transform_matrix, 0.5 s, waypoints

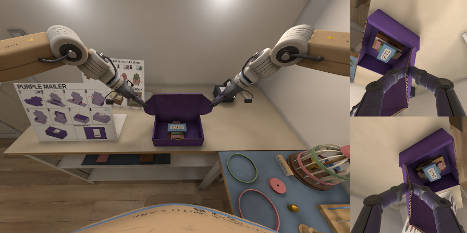R 502 -174 992, 17 45 -88, -84 53 11, 0, tips 0 -7 146, 0 7 146. L 498 142 992, 17 -45 -87, 80 58 -14, 0, tips 0 7 146, 0 -7 146. Base. Head 0 49. Camera 100 0 1364, 66 0 -75, 0 -100 0
right matrix: -0.519 -0.838 0.169 0.502 -0.715 0.534 0.451 -0.174 -0.468 0.114 -0.876 0.992; gripper: 0.000; thumb: 0.000 -0.007 0.146; index: 0.000 0.007 0.146
left matrix: -0.569 0.803 0.175 0.498 0.677 0.579 -0.454 0.142 -0.466 -0.140 -0.874 0.992; gripper: 0.000; thumb: 0.000 0.007 0.146; index: 0.000 -0.007 0.146
base: 0.000 0.000 0.000
head: 0.000 0.851

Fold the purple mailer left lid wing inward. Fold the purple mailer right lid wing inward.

right matrix: -0.852 -0.442 0.279 0.479 -0.291 0.845 0.449 -0.146 -0.434 0.301 -0.849 0.987; thumb: 0.000 0.002 0.142; index: 0.000 -0.005 0.140
left matrix: -0.889 0.348 0.297 0.475 0.190 0.872 -0.452 0.111 -0.416 -0.346 -0.841 0.986; thumb: 0.000 -0.001 0.142; index: 0.000 0.004 0.141
